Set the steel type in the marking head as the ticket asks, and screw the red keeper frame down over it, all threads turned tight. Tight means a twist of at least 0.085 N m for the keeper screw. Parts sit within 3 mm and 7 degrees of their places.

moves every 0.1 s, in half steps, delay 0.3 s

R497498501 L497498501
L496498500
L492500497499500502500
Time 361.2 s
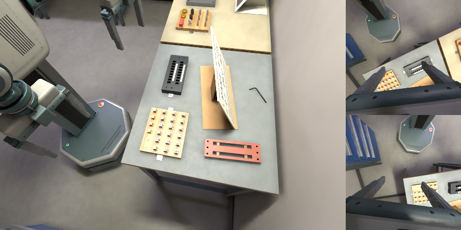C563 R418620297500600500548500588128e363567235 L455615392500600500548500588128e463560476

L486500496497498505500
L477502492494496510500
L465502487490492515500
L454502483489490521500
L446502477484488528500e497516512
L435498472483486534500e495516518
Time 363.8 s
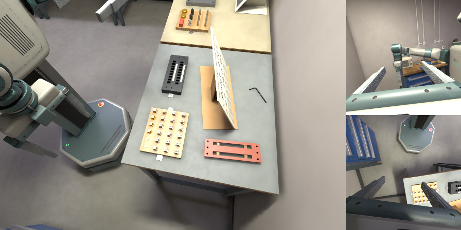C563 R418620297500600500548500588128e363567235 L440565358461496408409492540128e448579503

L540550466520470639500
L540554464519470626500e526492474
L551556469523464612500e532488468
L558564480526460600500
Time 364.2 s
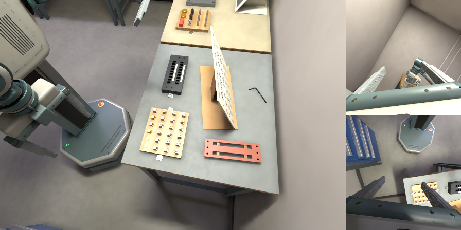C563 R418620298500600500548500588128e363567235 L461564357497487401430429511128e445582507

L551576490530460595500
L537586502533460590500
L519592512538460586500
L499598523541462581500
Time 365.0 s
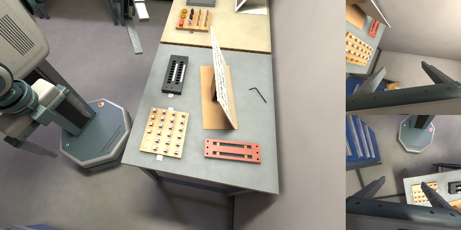C563 R418620297500600500548500588128e363567235 L473587353530534411537410478128e453577497

L437574569551470554500
L433564578551472547500
L431552582551474542500
L432542585550476537500
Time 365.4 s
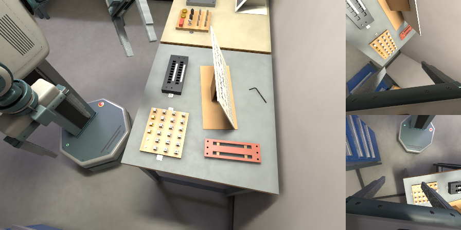C563 R418620297500600500548500588128e363567235 L468602360526565428572437470128e456572492

L433532586548480533500
L437522583547482527500e515480469
L443514582544484524500e514484471
L449506576542486520500e514484471
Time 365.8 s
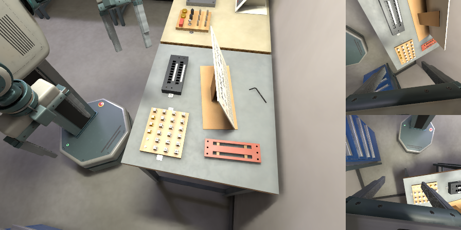C563 R418620297500600500548500588128e363567235 L458611373517586452588465469128e458568488

L455500571537488516500e511488476
L462496563535490513500
L466494557530492509500
L472492548526494507500
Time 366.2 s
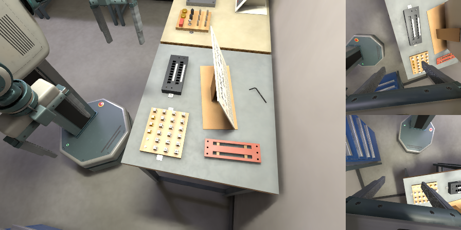C563 R418620297500600500548500588128e363567235 L449615386507597475595486472128e460565484

L477492540522496507500
L482492531516498505500
L486494522512498503500
hold
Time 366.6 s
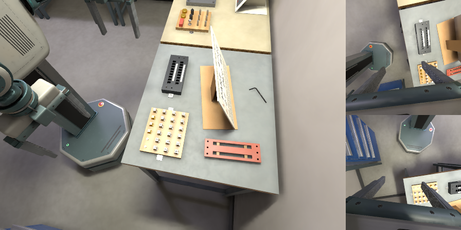C563 R418620297500600500548500588128e363567235 L444614395502600492597496475128e461563482

hold
hold
hold
hold
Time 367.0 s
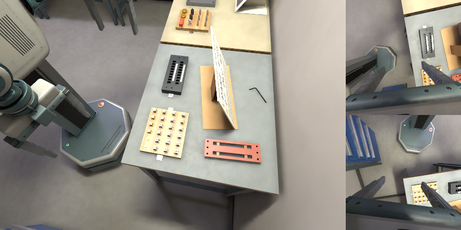C563 R418620297500600500548500588128e363567235 L442613399500600500597500476128e461562480

hold
L496498500
L496496500
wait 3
R475500491 L497510479
R451500480 L497522456
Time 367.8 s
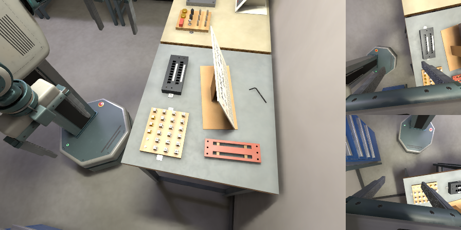C563 R418620297500600500548500588128e363567235 L441613400500600500597500476128e461561480

R420500470 L496540424
R399498461 L496550398
R385498457 L497560382
R380498454 L498564377
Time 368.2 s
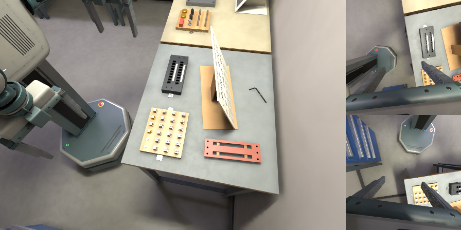C563 R414620296500600500548500588128e361567233 L442615396500600500597500476128e463562477

R377498455e379506458 L496568376497500501500
R379498458e374504462 L498568377
R392498464 L499570376
R410500471 L500570377
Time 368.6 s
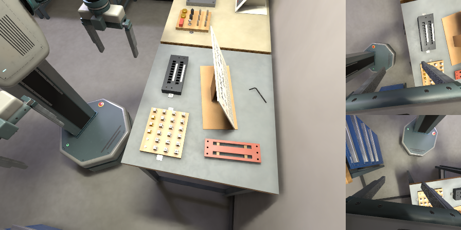C563 R397620289500600500548500588128e346568227 L441625378500600501597501476128e470564459

R439500480 L499572379
L501574380
L500576381e500544381
L500578388e494546387
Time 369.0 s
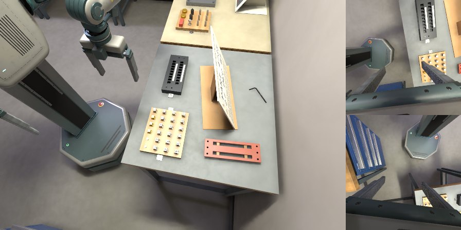C563 R381620283501600500548500588128e328569222 L441636359499600501597501476128e474569439

L500574407e493546410
L500566429e492542431
L499544457
hold
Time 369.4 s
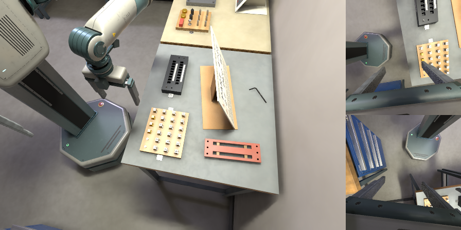C563 R378620282500600500548500588128e323570221 L441648340499600501597501476128e475576420

hold
hold
hold
hold
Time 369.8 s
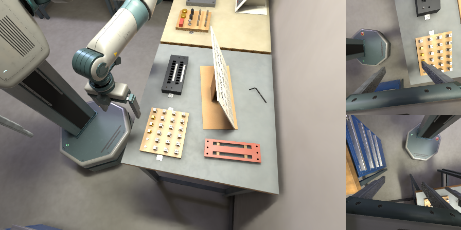C563 R378620282500600500548500588128e323570221 L441655333500600500597501476128e474581411

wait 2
R498496506 L501498506
hold
L501498506
R498496503
hold
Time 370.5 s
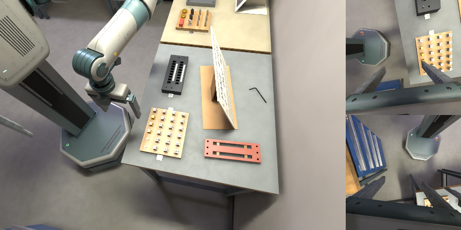C563 R378620282500600500548500587128e323570221 L441655333500600500597500476128e474581411

hold
B503500500
B510499502
B521498503
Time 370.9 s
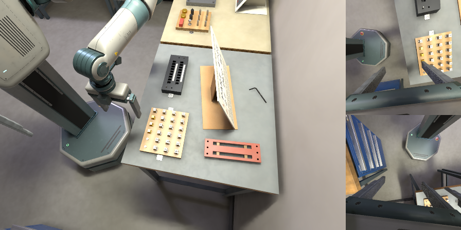C563 R378620283500600500548500588128e323570221 L441655333500600500597500476128e474581412

B533498505
B542498506
B547497507
B549497507
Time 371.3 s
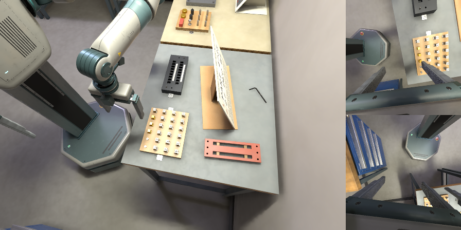C563 R383619280500600500548500588128e328570219 L446655331500600500597500477128e477581410

B549497508
B545497507
B539497506
B531498505
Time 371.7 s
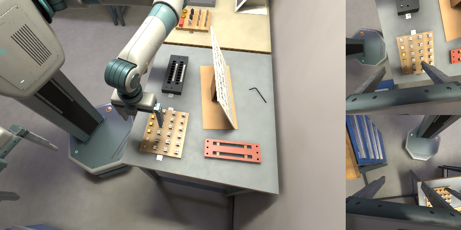C563 R404620270500600500546500589128e347570209 L465655322500600500598500479128e493581403

B520499503
B509499501
hold
hold
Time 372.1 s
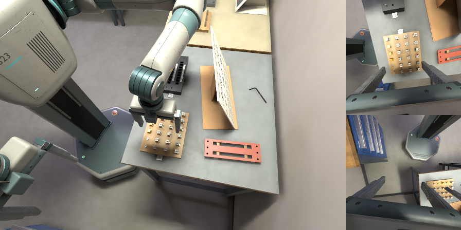C563 R419620263500600500544500590128e365570200 L480655316499600500598501480128e507581397

hold
hold
hold
hold
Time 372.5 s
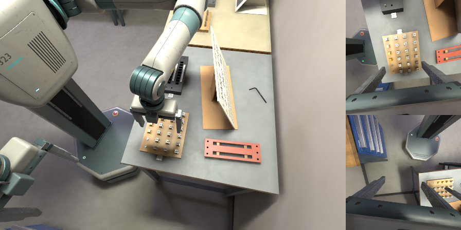C563 R418619263500600500544500590128e367569199 L480655316500600500598500480128e509581396

hold
hold
L510502521500500500460
L522510536500500500460
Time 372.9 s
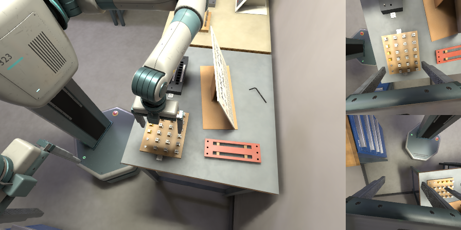C563 R420620262500600500544500590128e367570199 L480655316500600500598500481128e509581396

L528534546500500500460
L524556544500500500460
L522574540500500500460
L521578535500500500466
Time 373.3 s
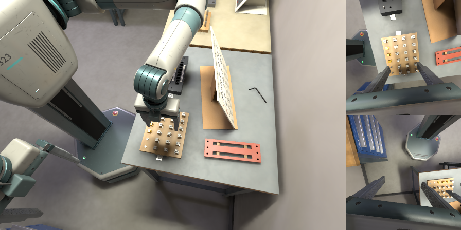C563 R419620262500600500544500590128e367570199 L482656319500600500598500480087e509582398

L518568531
L516554527
L509540520
L504532512
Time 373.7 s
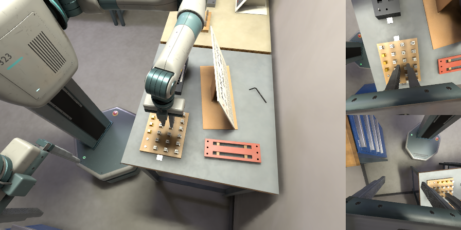C563 R419620263500600500544500590128e367570199 L486667324499600500598501481022e510588405

L501520506
hold
hold
hold
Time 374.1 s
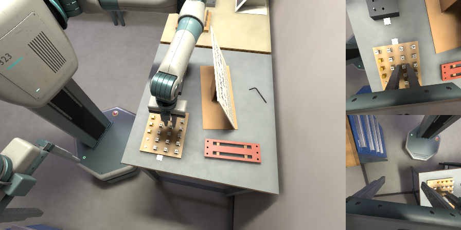C563 R419620263500600500544500590128e367570199 L488674327499600500598501480022e510593408

hold
L499514502
L499528502e499512494
L499532502
L499524502
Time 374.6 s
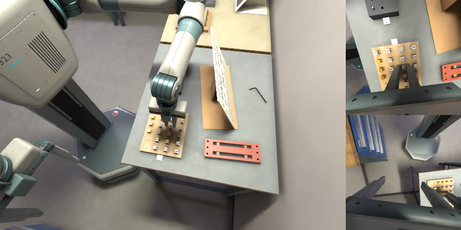C563 R419620263500600500544500590128e367570199 L488675327500600500598500480022e510594408

hold
hold
hold
L499500502498500499485
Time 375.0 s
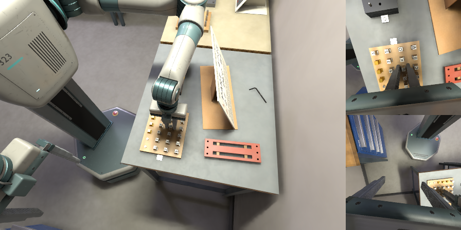C563 R419620263500600500544500590128e367570199 L488679327499600500598501481022e509595408

hold
hold
hold
L499496502500500500496
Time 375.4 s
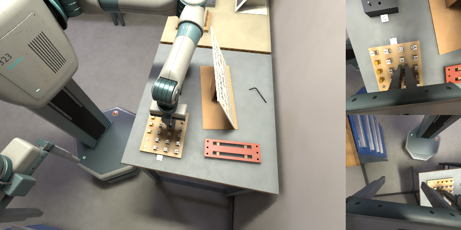C563 R419620263500600500544500590128e367570199 L488680327500600500598500480011e509596408

L499484502500500500504
L499466502
L500444504
L500430514
L502432537
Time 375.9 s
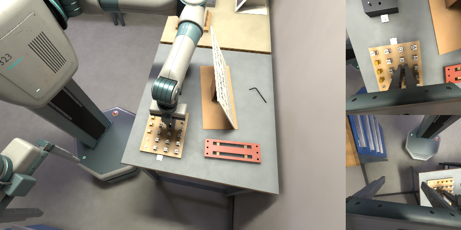C563 R419620263500600500544500590128e367570199 L488679327500600500598500480011e509596408

L505442563
L508462591
L512480612
L513492625e483488627
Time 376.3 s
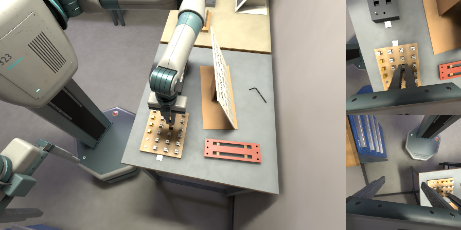C563 R419620262500600500544500590128e367570199 L488669330500600499598500481011e510590411

L513498632
L513498632
L513498632
L513498632
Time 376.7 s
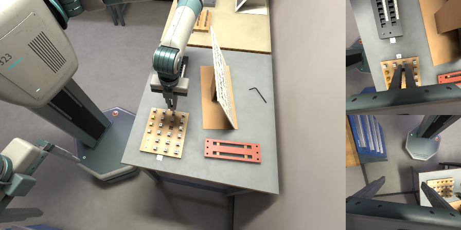C563 R419620263500600500544500590128e367570199 L490666347500600499598500480011e509588427

L511498631
L511500621
L510500604
L506502575
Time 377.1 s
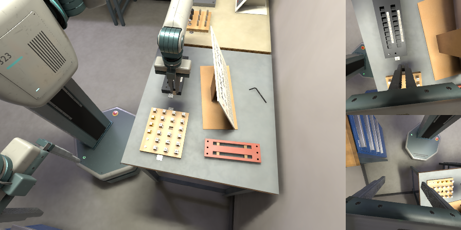C563 R419620263500600500544500590128e367570199 L493666367500600499598500480011e503587449

L503506547
L501516524
L500524512
L500520504
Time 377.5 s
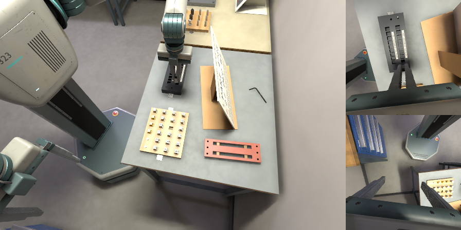C563 R419620263500600500544500590128e367570199 L495666382500600499598500480011e495587466

hold
hold
hold
hold
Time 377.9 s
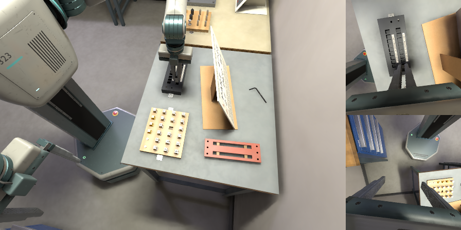C563 R419620263500600500544500590128e367570199 L495669385500600500598500480011e493588469

hold
Le503494495
L497498498
hold
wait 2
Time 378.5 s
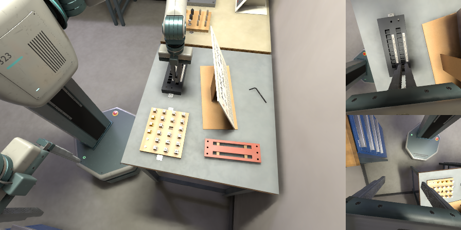C563 R419620263500600500544500590128e367570199 L495670385500600500598500480011e493588469

hold
L499508502
L499518502
L499522502
L499518502
L500516500
